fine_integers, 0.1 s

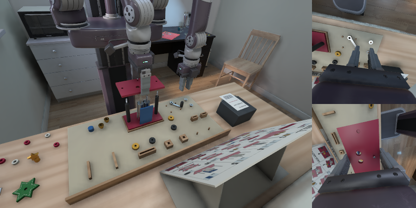R 398 -25 207, 0 0 -100, -100 1 0, 86. L 356 225 106, 0 -1 -100, 2 100 -1, 28. Base. Camera 815 -183 497, -67 37 -65, 44 90 5
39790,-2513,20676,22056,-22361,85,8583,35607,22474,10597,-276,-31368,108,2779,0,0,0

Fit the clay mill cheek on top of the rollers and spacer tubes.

38959,-1085,19197,22067,-22346,-47,7548,35292,25114,6686,-283,-31407,23,2779,-1,2,1
